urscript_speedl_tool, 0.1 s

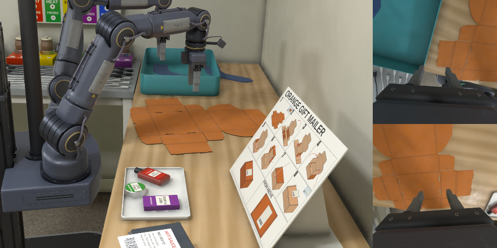R 41 503 1632, -1 100 4, 23 4 -97, 59. L -86 497 1993, 1 100 -3, 23 -3 -97, 54. Base. Camera 677, 1 37 93, 100 -3 0

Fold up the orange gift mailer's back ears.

speedl(in_tool([0.092, 0.155, 0.111, 0.05, 0.03, -0.01]), a=5) # right
rq_move(153) # right
speedl(in_tool([0.109, 0.185, 0.065, -0.05, -0.02, 0.00]), a=5) # left
rq_move(153) # left
set_base([0.000, 0.000, 0.00])
